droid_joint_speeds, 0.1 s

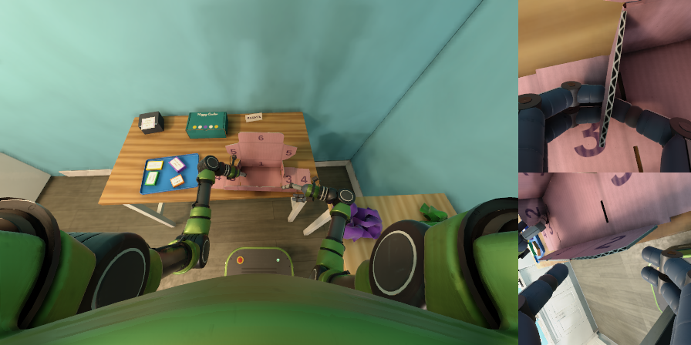R joints 26 -12 97 87 -95 85, 423 -152 63, 25 69 -68, -24 -64 -73, 77, tips 0 -48 146, 12 46 147, -12 46 147. L joints 0 5 87 47 -84 58, 567 119 8, 45 -16 -88, -34 -94 0, 0, tips 0 7 128, 12 -7 129, -12 -8 129. Torso joints 640. Base. Head 0 61. Camera 96 0 848, 49 0 -87, 0 -100 0

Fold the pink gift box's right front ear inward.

[-0.13, 0.40, -0.39, 0.03, -0.04, 0.00, 0.39, 0.000, 0.000, 0.000, 0.000, 0.000, 0.000, 0.000, 0.000, 0.000, 0.00, 0.00, 0.00, 0.00, 0.00, 0.00, 1.00, 0.000, 0.000, 0.000, 0.000, 0.000, 0.000, 0.000, 0.000, 0.000, 0.000, 0.000, 0.000, 0.00, 0.00, 0.00]
